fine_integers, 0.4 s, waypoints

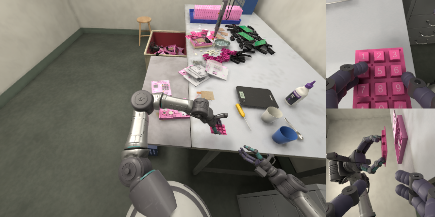R 399 -15 97, 0 100 -1, 2 -1 -100, 26, tips 0 -19 96, 8 19 96, -8 19 96. L 404 110 99, 46 -48 -75, -78 -61 -9, 35, tips 0 25 96, 8 -17 96, -8 -25 97. Camera 28 57 611, 39 47 -79, 77 -64 0
39903,-1510,9738,-15802,-106,-155,2632,0,-1910,9620,760,1853,9630,-760,1853,9630,40360,10961,9925,24429,-12441,9788,3492,0,2504,9623,760,-1693,9647,-760,-2542,9715

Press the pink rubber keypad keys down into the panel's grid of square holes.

40483,3557,8879,-15689,-22,-24,2646,0,-1898,9643,760,1795,9626,-760,1795,9626,40362,10967,9911,24468,-12433,9786,1942,0,2088,9586,760,-1652,9598,-760,-1856,9615
